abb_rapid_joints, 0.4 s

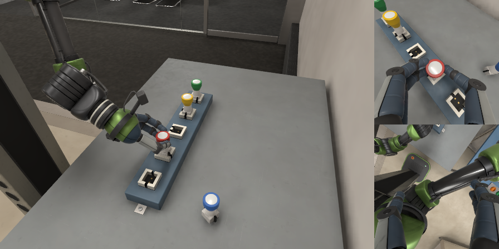R joints 27 95 126 -18 106 13, 218 -249 1426, 11 -1 -99, 61 -79 7, 126, tips 0 -75 146, 12 74 147, -12 74 147. L joints -45 14 113 -34 -79 153, 544 -12 959, 49 52 -70, 71 -71 -2, 25, tips 0 20 144, 12 -22 146, -12 -22 146. Torso joints 559. Base. Camera 752 -384 1376, -26 70 -66, 94 33 -3
T_ROB_R: MoveAbsJ [27.0,94.9,126.3,-18.2,106.1,13.0], vmax, fine, tool0;
T_ROB_R: g_MoveTo 126.1;
T_ROB_R: Set_thumb [0.0,-74.8,145.6];
T_ROB_R: Set_index [11.5,73.6,146.7];
T_ROB_R: Set_middle [-11.5,73.6,146.7];
T_ROB_L: MoveAbsJ [-44.5,13.6,112.6,-33.6,-79.2,153.5], vmax, fine, tool0;
T_ROB_L: g_MoveTo 25.3;
T_ROB_L: Set_thumb [0.0,20.0,143.9];
T_ROB_L: Set_index [11.5,-22.4,146.0];
T_ROB_L: Set_middle [-11.5,-22.4,146.4];
Set_torso [559.5];
Set_base [0.0,0.0,0.0];

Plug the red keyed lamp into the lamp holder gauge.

T_ROB_R: MoveAbsJ [26.8,94.7,126.2,-18.3,106.5,13.0], vmax, fine, tool0;
T_ROB_L: MoveAbsJ [-44.4,12.9,111.3,-33.5,-77.7,154.5], vmax, fine, tool0;
T_ROB_L: g_MoveTo 10.2;
T_ROB_L: Set_thumb [0.0,-9.2,129.7];
T_ROB_L: Set_index [11.5,1.7,136.8];
T_ROB_L: Set_middle [-11.5,3.8,136.3];
Set_base [0.1,0.0,0.0];
